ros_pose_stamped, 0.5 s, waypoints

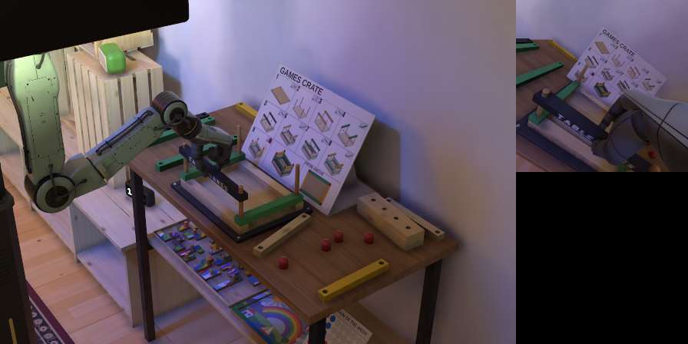R 514 -14 133, 2 1 -100, 100 -4 2, 9, tips 20 36 148, 21 75 150, 8 54 76, -13 51 67. Base. Camera -540 -1614 1289, 51 68 -52, 80 -60 0
pose: {position: {x: 0.5136, y: -0.0144, z: 0.1327}, orientation: {x: 0.721, y: 0.693, z: 0.010, w: 0.005}}
gripper: {position: 0.0093}
thumb: {thumb_x: 0.0198, thumb_y: 0.0364, thumb_z: 0.1482}
index: {index_x: 0.0211, index_y: 0.0752, index_z: 0.1501}
middle: {middle_x: 0.0084, middle_y: 0.0544, middle_z: 0.0759}
ring: {ring_x: -0.0133, ring_y: 0.0514, ring_z: 0.0673}
base: {forward: 0.0000, left: 0.0000, turn_left: 0.000}

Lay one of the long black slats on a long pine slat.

pose: {position: {x: 0.5134, y: -0.0149, z: 0.1198}, orientation: {x: 0.721, y: 0.693, z: 0.010, w: 0.006}}
gripper: {position: 0.0000}
thumb: {thumb_x: 0.0232, thumb_y: 0.0585, thumb_z: 0.1411}
index: {index_x: 0.0247, index_y: 0.0529, index_z: 0.1422}
middle: {middle_x: 0.0084, middle_y: 0.0536, middle_z: 0.0765}
ring: {ring_x: -0.0133, ring_y: 0.0506, ring_z: 0.0679}
base: {forward: -0.0002, left: 0.0000, turn_left: 0.000}
